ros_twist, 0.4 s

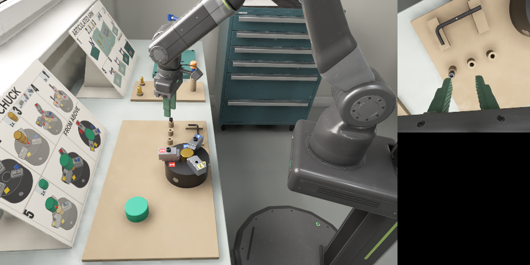R 571 17 102, 2 1 -100, -4 100 1, 36. Base. Camera 275 678 602, 22 -74 -64, -95 -31 4

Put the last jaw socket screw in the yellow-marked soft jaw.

twist: {linear: {x: 0.019, y: -0.051, z: -0.045}, angular: {x: -0.01, y: 0.04, z: 0.66}}
gripper: {position: 0.036}
cmd_vel: {linear: {x: 0.000, y: 0.000}, angular: {z: 0.000}}
